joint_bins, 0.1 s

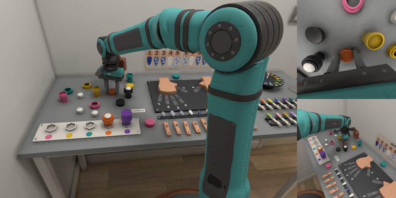R joints -44 7 107 0 66 50, 521 444 16, 0 0 -100, 11 99 0, 40. Camera -226 234 527, 81 3 -59, 8 -100 5

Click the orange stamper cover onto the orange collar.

128 126 126 128 132 128 0
